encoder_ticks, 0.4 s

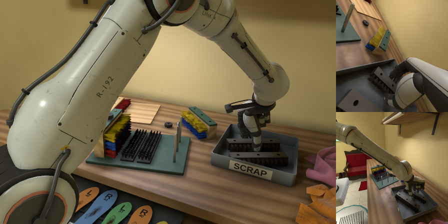R joints 29 34 90 39 36 -107, 721 -264 30, 13 -23 -96, 89 46 1, 42, tips 21 34 177, 34 97 178, 9 98 178, -15 61 79, -31 59 72. Torso joints 461. Base. Camera -147 -295 461, 86 35 -38, 39 -92 4
2374,2430,3077,2488,2458,832,42,21,34,177,34,97,178,9,98,178,-15,61,79,-31,59,72,461,0,0,2048

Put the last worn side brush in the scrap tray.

2374,2430,3077,2489,2458,832,47,22,31,177,34,100,178,9,101,178,-14,61,79,-30,59,73,461,0,0,2048
